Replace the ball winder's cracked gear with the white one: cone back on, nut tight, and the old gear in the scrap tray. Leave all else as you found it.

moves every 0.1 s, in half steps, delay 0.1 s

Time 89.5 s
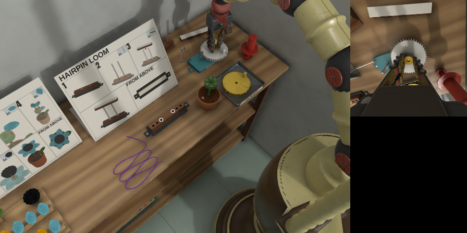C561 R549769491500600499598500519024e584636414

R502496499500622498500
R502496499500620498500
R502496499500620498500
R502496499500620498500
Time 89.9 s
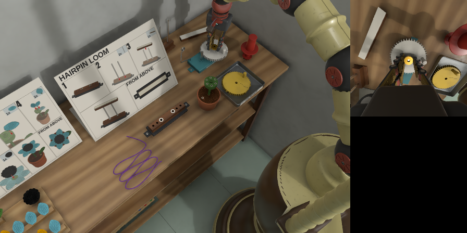C561 R549769491499600500576500435024e584636413

R502496499500622498500
R502496499500622498500
R502494499499620498500
R502494499499620498511
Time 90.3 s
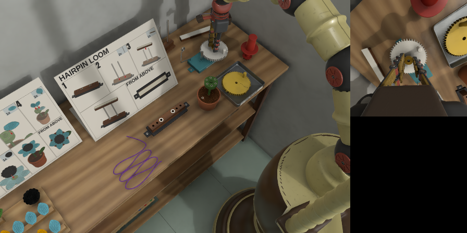C561 R549769491499600500508500400024e584636413

R502494499499620498500
R502494499500612498500
R502494499500572498500
R502494499500528500500
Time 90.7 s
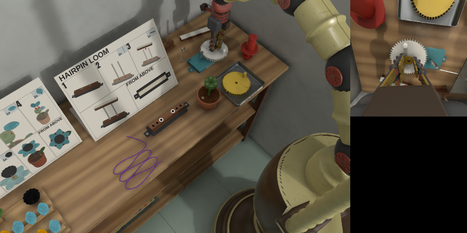C561 R549769491500600500429500430024e584636413

hold
hold
hold
R500498498
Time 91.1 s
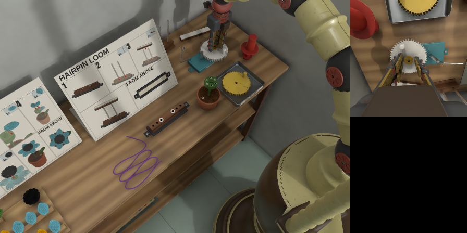C561 R549769491500600500421500439035e584636413

hold
hold
hold
R502496499500450500500
R502496499500400500500
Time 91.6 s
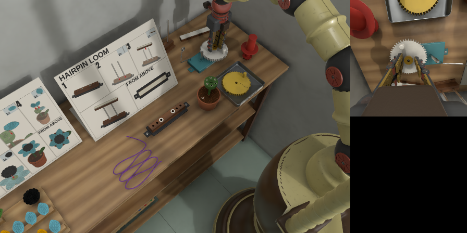C561 R549769491500600500423500436035e584636413

R502496499500380502500
R502496499500380502500
R502496499500380500500
R502496499500378500500
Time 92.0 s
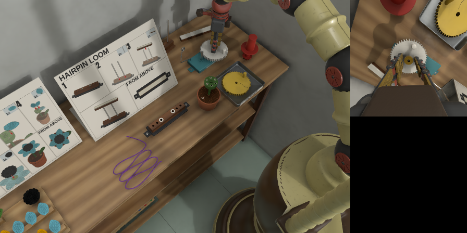C561 R549769491500600500500500400035e584636413

R502498499500378502500
R502498499498380501500
R502496499500380500500
R502496499500380500500
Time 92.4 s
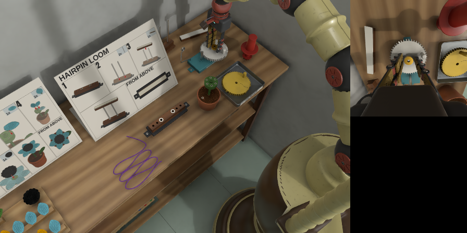C561 R549769491500600500578500438035e584636413

R502496499500380502500
R502496499500380502500
R502496499500380502500
R500496498500378500500
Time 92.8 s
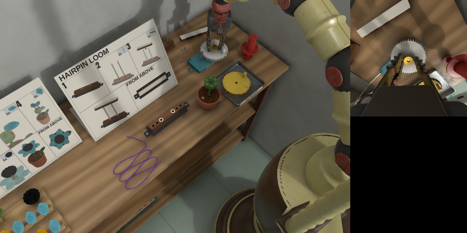C561 R549769491500600500598500522035e584636413

R500498498500378500500
R500496498500380500500
R502496499500380502500
R502496500500380502500
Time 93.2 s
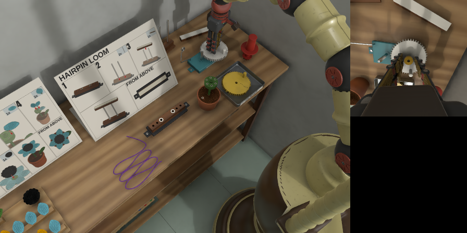C561 R549769491500600500543500590035e584636413

R502498499500380500500
R500498498500380500500
R500496498500378502500
R502496499500378502500
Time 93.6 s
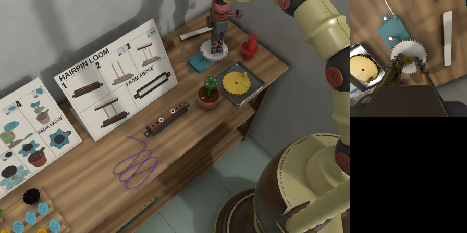C561 R548769491500600500457500590035e584636413

R502496499500380502500
R502496499500380502482
R500496498500380502500
R500496498500388500500
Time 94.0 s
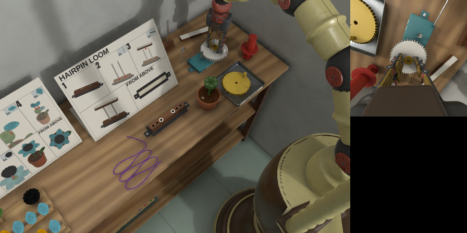C561 R549769491500600500406500533035e584636414

R500496498500428500500
hold
hold
hold
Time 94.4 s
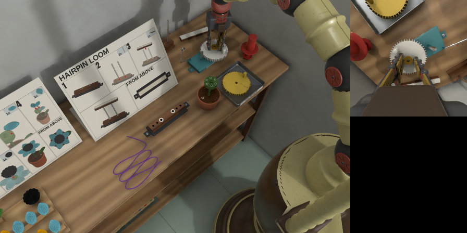C561 R548769491500600500402500480026e584636414

hold
R500496498502508500500
R502496499502550500500
R502496499500594500490
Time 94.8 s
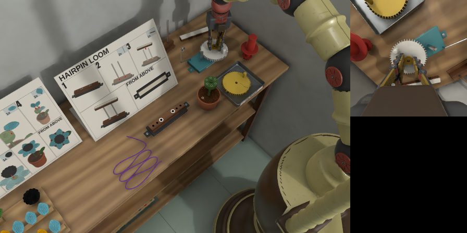C561 R548769491500600500401500486025e584636413

R502496500500616500500
R502496500500620498500
R502496500500620498500
R502496499500620498500
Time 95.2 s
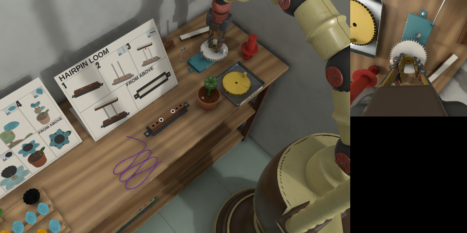C561 R549769491500600500417500556025e584636413

R502496499500622500500
R502496499500622500500
R502496499500620498500
R502496499500620498500
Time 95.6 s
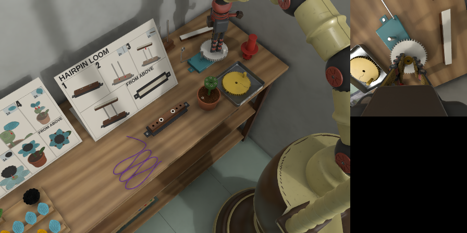C561 R549769491500600500493500600024e584636413

R502496499500622500500
R502496499502622500500
R502496499500620498500
R502496499500620498500
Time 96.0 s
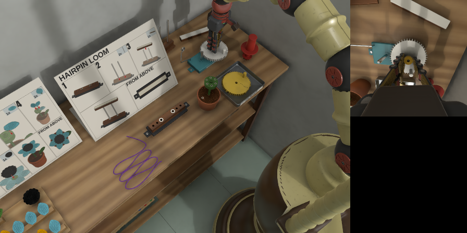C561 R549769491500600500580500559024e584636414

R502496499502622499500
R502496499502622499500
R502496499500620498500
R502496499500620498500
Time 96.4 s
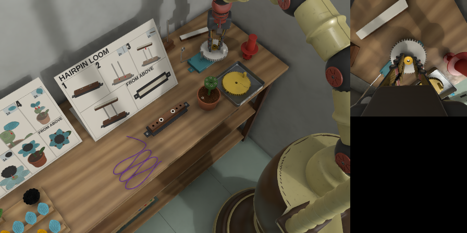C561 R549769491500600500597500474024e584636414

R502496499500620498500
R500496498500620498500
R500496498500622498500
R500496498500622498500
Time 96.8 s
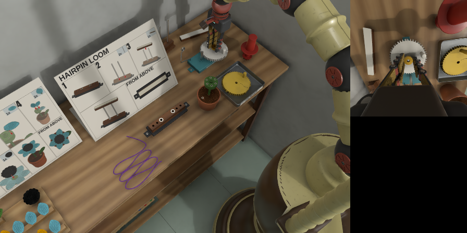C561 R549769491500600500541500409024e584636413

R502496499500620498500
R502496499500620498511
R502496500500622498500
R502496500500614498500
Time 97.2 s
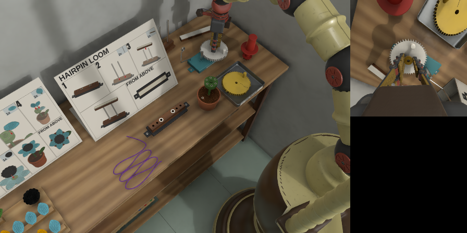C561 R549769491500600500454500411024e584636413

R502496499500570500500
R502496499500526500500
hold
hold
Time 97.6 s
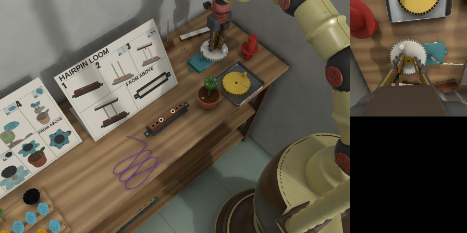C561 R549769491500600500421499439035e584636414

hold
R502496499
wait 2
R502496499500450500500
R502496499500400500500
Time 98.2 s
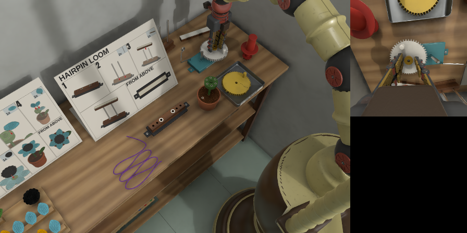C561 R549769491500600500423500436036e584636414

R500496498500380502500
R500496498500380502500
R502496499500380502500
R502496499500380502500
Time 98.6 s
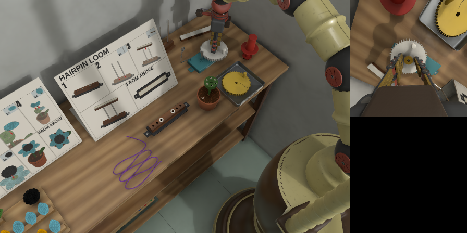C561 R549769491500600500489500401036e584636414

R502498499500380502500
R502498499500378500500
R502496499500378500500
R502496499500380502500
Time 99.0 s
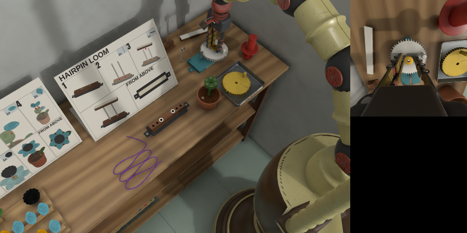C561 R549769491500600500579500438036e584636413

R502496499500380502500
R502498499500380500500
R502496499500380500500
R502496499500378502500
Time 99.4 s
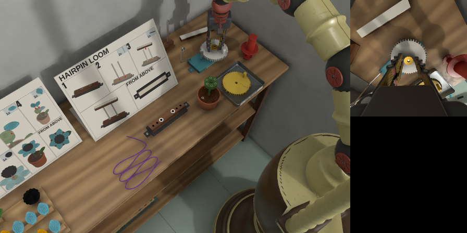C561 R549769491500600500599500511036e584636413

R502496499500378502500
R502498499500380500500
R500498498500380500500
R500496498500380500500
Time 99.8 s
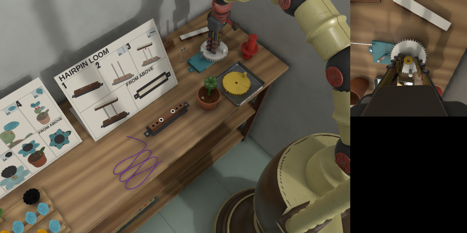C561 R549769491500600500543500590036e584636413

R500496500500380502500
R502496499500380502500
R502498499500380500500
R502496499500378500500
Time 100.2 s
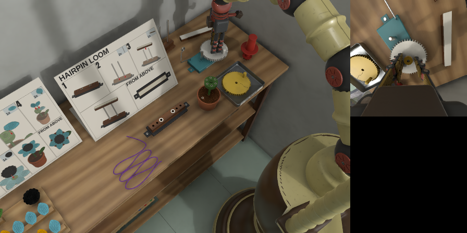C561 R549769491500600500457500590036e584636413

R500496498500378502500
R500496498500380502482
R500496498500380502500
R500496498500388502500
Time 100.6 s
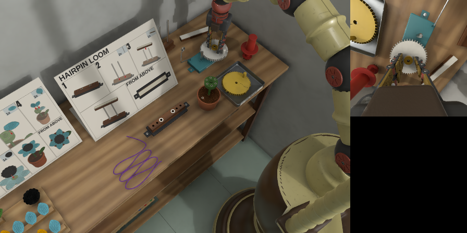C561 R549769491500600500403500522036e584636413

R502496499500430500500
R502496499500474500500
hold
hold
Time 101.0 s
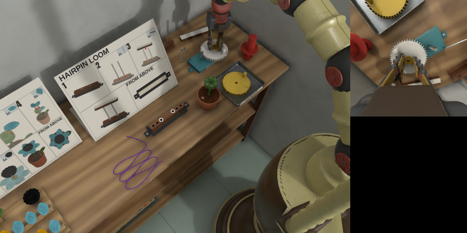C561 R549769491500600500402500479026e584636414

hold
R500496498500508500490
R500496500502550500500
R500496500502594500500
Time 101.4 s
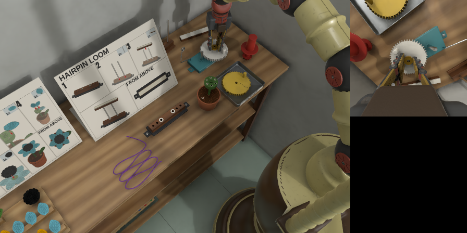C561 R549769491500600500401500486025e584636413

R502496500500616498500
R502496500500622498500
R502496500500622498500
R502496500500622500500
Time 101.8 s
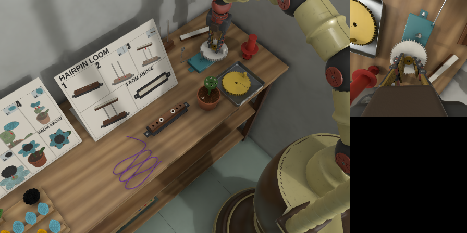C561 R549769491500600500417500556024e584636413

R502496500500622500500
R502496500500622498500
R502496500500622498500
R502496499502620499500
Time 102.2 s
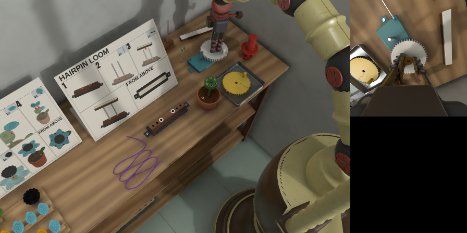C561 R549770491500600500492500600024e584637414

R504496499502620500500
R504496499502622500500
R504496499500622498500
R502496499500620498500
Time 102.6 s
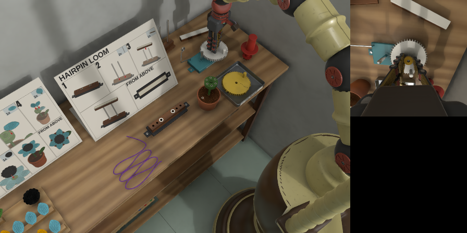C561 R549770491500600500573500568024e584636414

R502496499500620498500
R503496497502620499500
R503496497502620499500
R503496497500622498500
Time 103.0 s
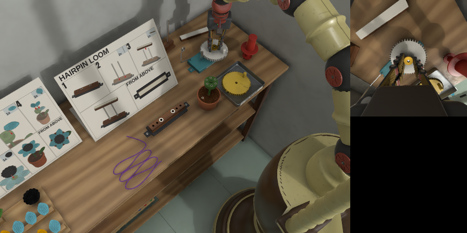C561 R549770491500600500597500475024e584636413

R501496496500622498500
R500496498500620498500
R500496498500620500500
R500496498500622500500
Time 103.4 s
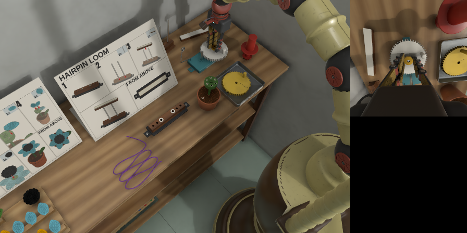C561 R549770491500600500550500414024e584636413

R500496498500622500500
R500496498500620500511
R500496500500620498500
R500496500500612498500
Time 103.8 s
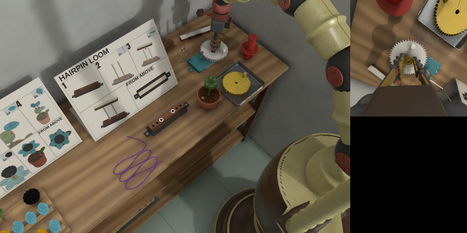C561 R549770491500600500454500411024e584636413

R502494500500572500500
hold
R502494500500504500500
hold
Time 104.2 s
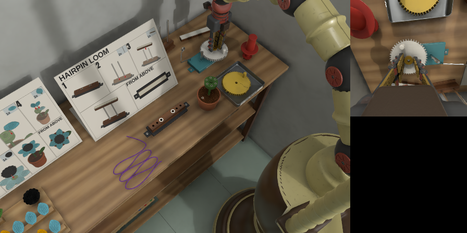C561 R549769491500600500421500439035e584636414

R501498496
hold
hold
hold
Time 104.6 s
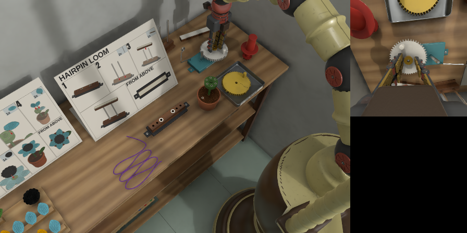C561 R549770491500600500421500439036e584637414

R502496499500450500500
R502496499500400500500
R502496499500380502500
R502498499500380502500
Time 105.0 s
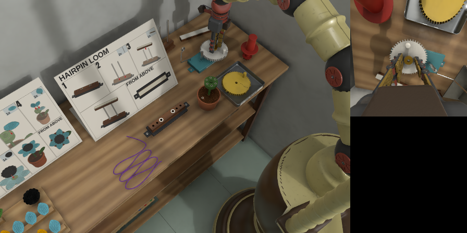C561 R549770491500600500468500405036e584637414

R502498499500380502500
R502496499500380502500
R502496499500380502500
R502496499500380500500
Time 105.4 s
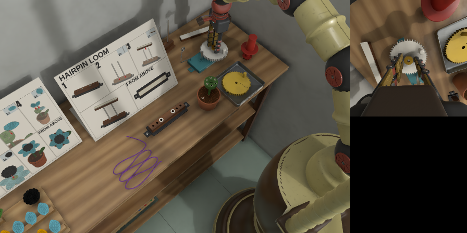C561 R549770491500600500553500415036e584637414

R502496499500378500500
R502496499500378502500
R502496499500380502500
R502498499500380500500
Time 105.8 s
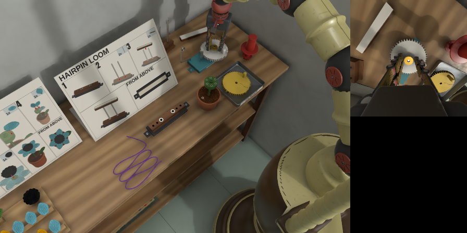C561 R549770491500600500598500478035e584636413

R502498500500380500500
R500496498500380502500
R502496499500380502500
R502496499500378500500
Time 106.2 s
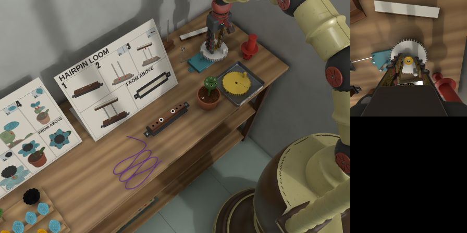C561 R549770491500600500578500562036e584636413

R502498499500378500500
R500496500500380502500
R500496498500380502500
R500496498500380500500
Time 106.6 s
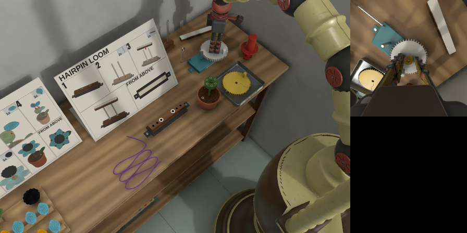C561 R549770491500600500489500599036e584636414

R502496499500380500500
R502496499500380502500
R502496499500380502500
R500496498500378502482
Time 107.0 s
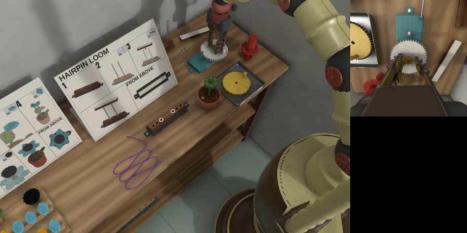C561 R549770491500600500416500553035e584636414

R500496498500378502500
R500496498500388502500
R500496498500430500500
R500496498500474500500
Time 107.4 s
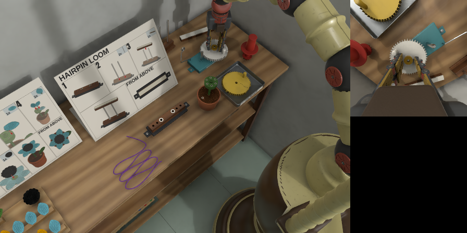C561 R548770491500600500402500482034e584637414

hold
hold
hold
hold
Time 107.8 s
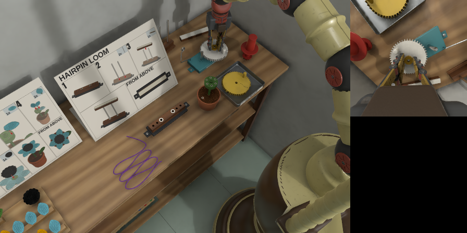C561 R549770491500600500402500480025e584637414

R500496498502544500500
R500496498502590500490
R500496498500608500500
R500496498500610500500
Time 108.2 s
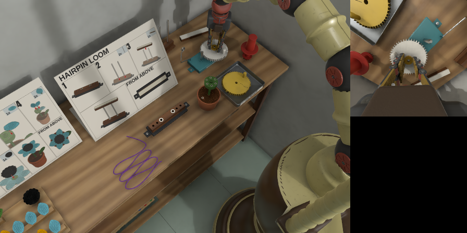C561 R549770491500600500405500530024e584637414

R500496498500610498500
R500496498500610498500
R500496500500610500500
R500496500500610500500
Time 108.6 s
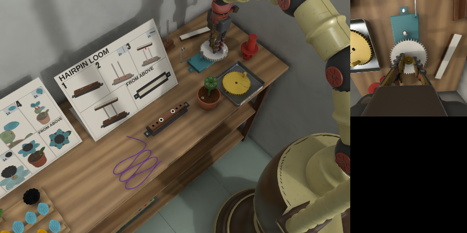C561 R549770491500600500456500590024e584637414

R500496500500610500500
R500496500500610498500
R500496500500610498500
R500496500502606499500
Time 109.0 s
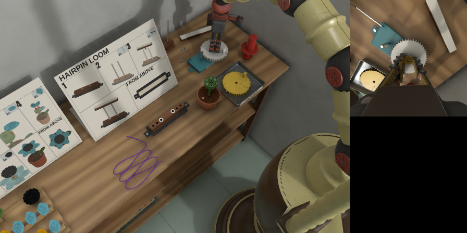C561 R549770491501600500533500594024e584637414

R502496500502586500500
R502496499500480500500
hold
R500496500500478500500
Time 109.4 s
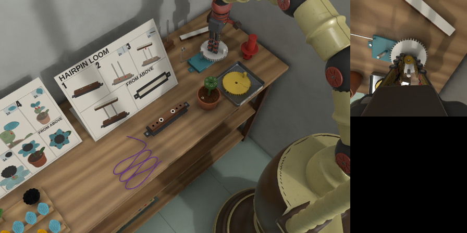C561 R549770491501600500544500590024e584637414

hold
hold
R500496500501514502500
R500496502501528502500
R500496502501536502500
